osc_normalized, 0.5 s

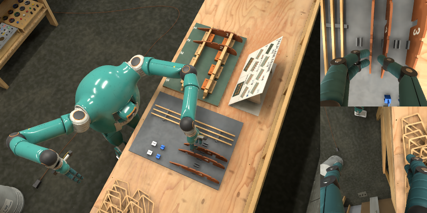R 225 -455 236, 4 2 -100, 98 18 5, 126, tips 0 -75 146, 12 74 147, -12 74 147. L 584 118 117, 26 10 -96, 31 -95 -2, 15, tips 0 16 145, 12 -16 147, -12 -15 146. Base. Camera 880 -369 1681, -35 30 -89, 73 68 -6

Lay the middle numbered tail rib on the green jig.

[0.000, 0.000, 0.000, 0.000, 0.000, 0.000, -1.00, 0.000, 0.000, 0.000, 0.000, 0.000, 0.000, 0.000, 0.000, 0.000, 0.298, -0.542, -0.052, 0.000, -0.043, -0.008, 0.76, 0.000, 0.000, 0.000, 0.000, 0.000, 0.000, 0.000, 0.000, 0.000, 0.000, 0.000, 0.000]
